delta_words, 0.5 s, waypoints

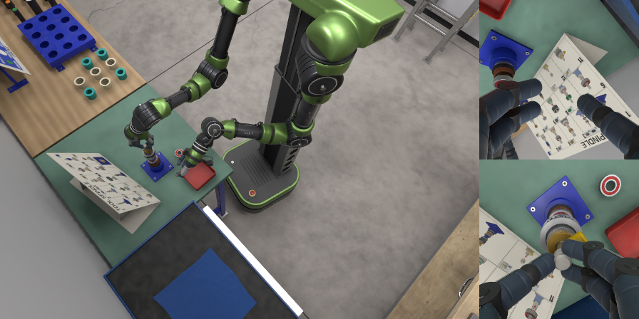R -375 1175 572, 0 100 0, 98 0 19, 3, tips 0 -11 145, 12 11 147, -12 8 146. L -210 1150 458, -56 82 -14, -14 -26 -95, 32, tips 0 25 146, 12 -24 147, -12 -24 147. Base. Camera 2257, 2 92 40, 100 -3 0

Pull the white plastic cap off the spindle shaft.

R up 9 tipaway 0 close 3t500516492i500483492m500487494 L left 1 open 1t500500500i500499500m500499500 B500500500
